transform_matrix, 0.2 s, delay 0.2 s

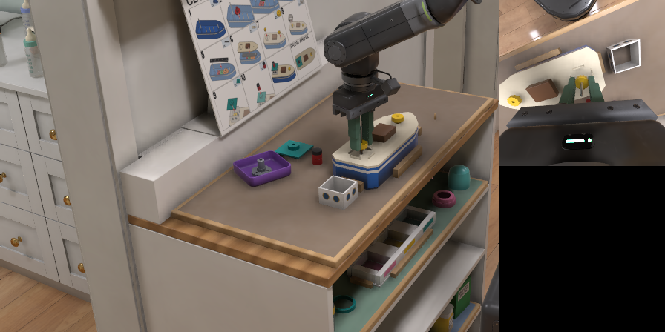R 467 -111 101, 0 0 -100, 39 92 0, 23. Base. Camera -49 1303 857, 43 -77 -47, -89 -44 -8
matrix: -0.920 0.393 -0.004 0.467 0.393 0.920 0.000 -0.111 0.004 -0.002 -1.000 0.101; gripper: 0.023
base: 0.000 0.000 0.000

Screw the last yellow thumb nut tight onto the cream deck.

matrix: -0.920 0.393 -0.002 0.467 0.393 0.920 0.000 -0.111 0.002 -0.001 -1.000 0.093; gripper: 0.000
